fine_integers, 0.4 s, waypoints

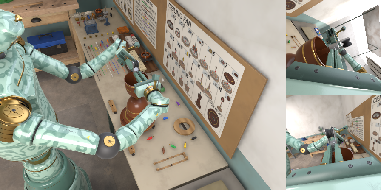R 557 -30 373, -7 100 3, 100 7 -1, 10. L 553 37 365, 0 -100 1, -60 0 80, 2. Base. Camera 250 -867 1103, 26 67 -70, 93 -37 -1
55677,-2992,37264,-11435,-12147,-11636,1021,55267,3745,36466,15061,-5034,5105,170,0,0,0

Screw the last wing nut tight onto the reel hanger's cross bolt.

55628,-2990,37175,-11439,-12206,-11542,7,55386,3811,36509,13541,-9461,9488,2,-11,0,1
